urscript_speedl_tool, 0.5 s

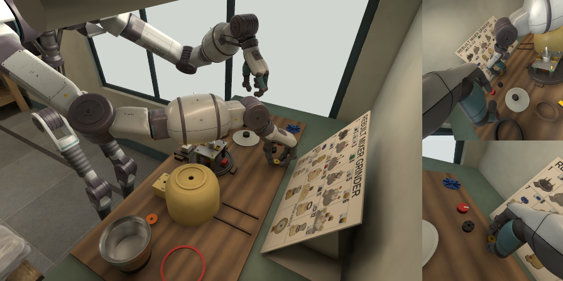R 232 596 632, -1 100 0, 100 1 1, 15, tips 21 39 153, 34 75 154, 9 73 154. L 159 433 845, 0 100 1, -50 -1 86, 13, tips 24 -35 133, 26 -82 136, 9 -55 92. Base. Camera 629, -1 62 78, 100 2 0

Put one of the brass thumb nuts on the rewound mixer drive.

speedl(in_tool([0.001, 0.001, -0.160, 0.00, 0.00, 0.00]), a=5) # right
rq_move(255) # right
set_thumb([-0.001, -0.001, 0.002]) # right
set_index([0.000, 0.000, 0.000]) # right
set_middle([-0.001, -0.002, 0.000]) # right
speedl(in_tool([0.000, 0.000, 0.000, 0.00, 0.00, 0.00]), a=5) # left
rq_move(226) # left
set_thumb([0.000, 0.000, 0.000]) # left
set_index([0.000, 0.000, 0.000]) # left
set_middle([0.000, 0.000, 0.000]) # left
set_base([0.000, 0.000, 0.000])
